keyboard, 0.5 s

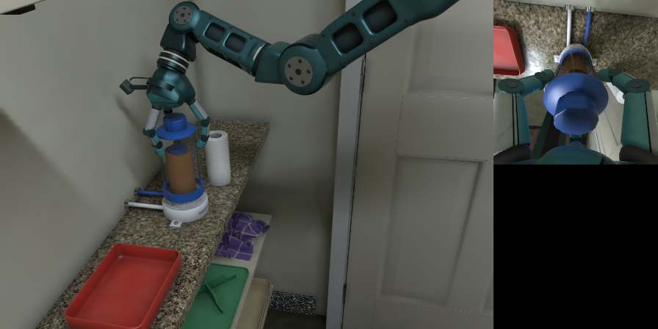R -167 433 859, 0 100 0, 63 0 78, 79, tips 0 -47 152, 41 24 152, -42 24 153. Base. Camera 608, -2 50 87, 100 5 0

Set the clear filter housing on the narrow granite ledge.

> r61 e4 x15
